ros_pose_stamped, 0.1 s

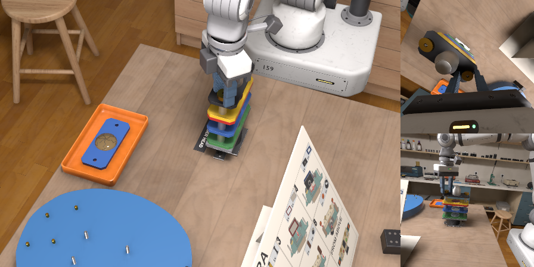R 560 -55 195, 0 1 -100, 73 68 1, 33. Camera 1325 142 1011, -61 -19 -76, -32 95 2
pose: {position: {x: 0.5598, y: -0.0549, z: 0.1953}, orientation: {x: -0.401, y: -0.916, z: -0.004, w: 0.001}}
gripper: {position: 0.0331}

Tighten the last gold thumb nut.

pose: {position: {x: 0.5596, y: -0.0553, z: 0.1950}, orientation: {x: -0.311, y: -0.950, z: -0.005, w: -0.003}}
gripper: {position: 0.0001}
